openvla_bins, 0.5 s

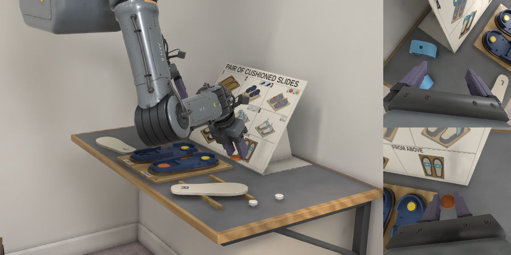R 132 70 1613, 33 70 63, 78 17 -60, 35. L -57 -105 1996, 38 92 -1, -55 22 -81, 94. Base. Camera 1361, 1 -96 -26

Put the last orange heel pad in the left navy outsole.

40 108 155 123 64 115 83 128 128 128 128 128 128 254 128 128 128
